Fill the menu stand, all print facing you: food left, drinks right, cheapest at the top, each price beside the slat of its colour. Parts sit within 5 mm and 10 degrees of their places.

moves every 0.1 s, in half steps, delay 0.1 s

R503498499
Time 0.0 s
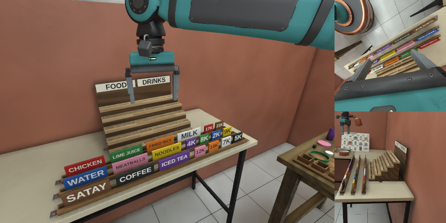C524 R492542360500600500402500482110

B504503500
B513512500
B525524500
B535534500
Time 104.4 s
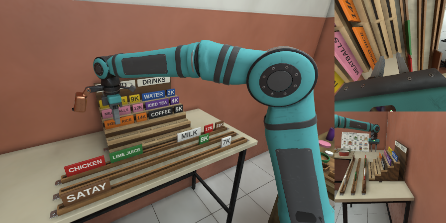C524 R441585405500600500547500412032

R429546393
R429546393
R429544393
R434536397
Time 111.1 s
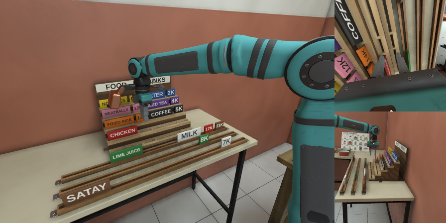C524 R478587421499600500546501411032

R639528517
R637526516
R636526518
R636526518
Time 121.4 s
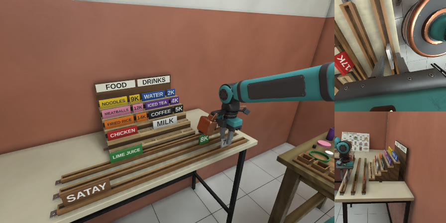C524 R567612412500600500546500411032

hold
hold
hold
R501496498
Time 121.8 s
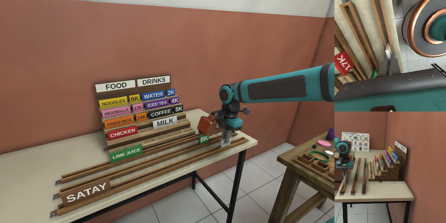C524 R567612412500600501546501411007

R501478498
R500458500
R492432505
R481418517
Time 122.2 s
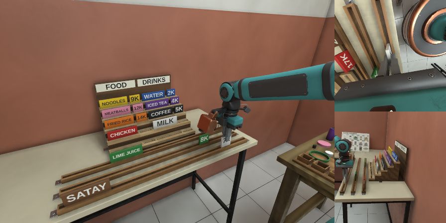C524 R567609412500600501546501411007

R458418538
R437430560
R418454578
R406472587
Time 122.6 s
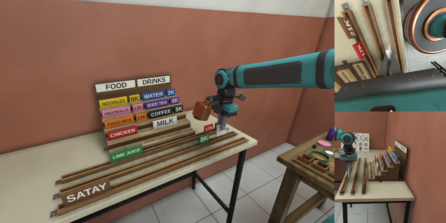C524 R559596420500600501546500411007

R403484590499500502500
R400490591
R402492592
R402492592
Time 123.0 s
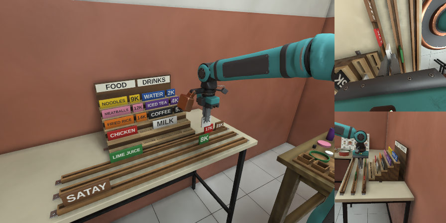C524 R543594434500600500546500411007

R402492592
R403490590
R411486585
R424486572
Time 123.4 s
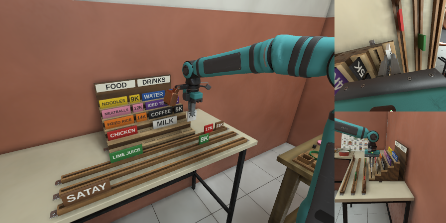C524 R527592449500600500546500411007

R450504548
R474526525
R493530508
R500520500
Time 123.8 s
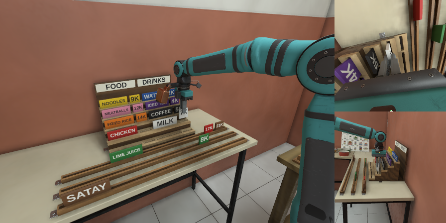C524 R520594455500600500546500411007

hold
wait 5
R505496498
hold
hold
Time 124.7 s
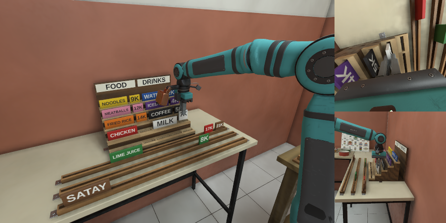C524 R520596455500600500546500411007

hold
hold
R501506498
R499514497
R499524497
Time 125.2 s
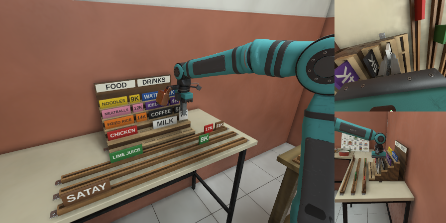C524 R521597455500600500546500411007

R501528498
R503524499
R503518499500498500514
hold
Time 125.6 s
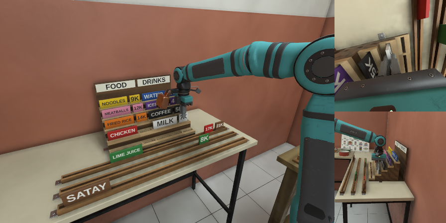C524 R520601455500600500546500411019

hold
hold
R503494499
R503472499
R503448499
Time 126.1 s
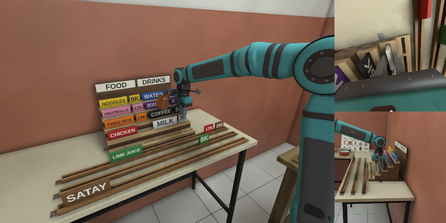C524 R520601455500600500547500412021

R508422496
R518414492500500500511
R545426482
R572452471
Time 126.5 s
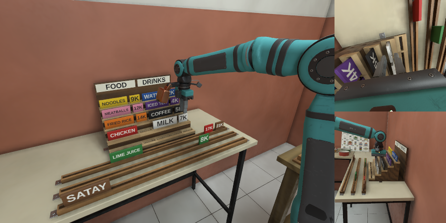C524 R523589454500600500547500412032

R597490463
R606522460
R609544459
R606552460
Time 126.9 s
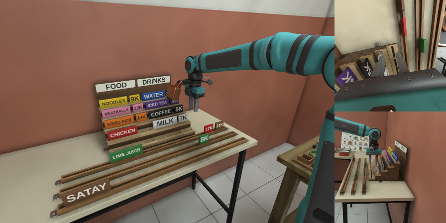C524 R536589450500600500547500412032

R599548462
R590544465
R562546476501502498500
R535548485
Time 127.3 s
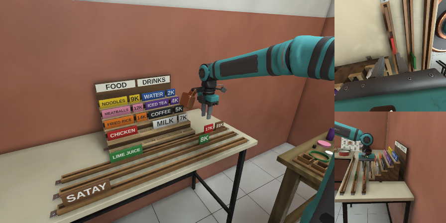C524 R553598444500600500547500412032

R513536494
hold
R501504498
hold
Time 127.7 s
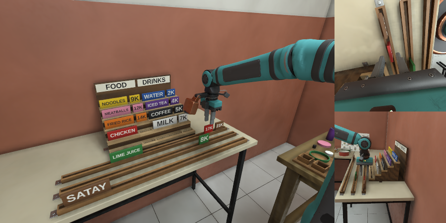C524 R554603443500600500546500411032

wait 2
R501526498
R498550499499500502500
R499558497
R500544500
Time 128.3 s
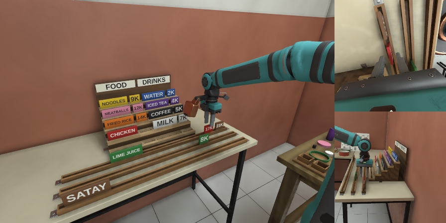C524 R554609443500600500546500411032

R501522496
hold
hold
R501498498500500500468
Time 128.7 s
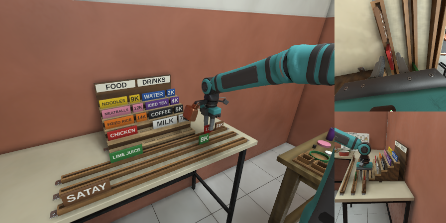C524 R554612443500600500546500411032

hold
hold
hold
R500494500
R500478500
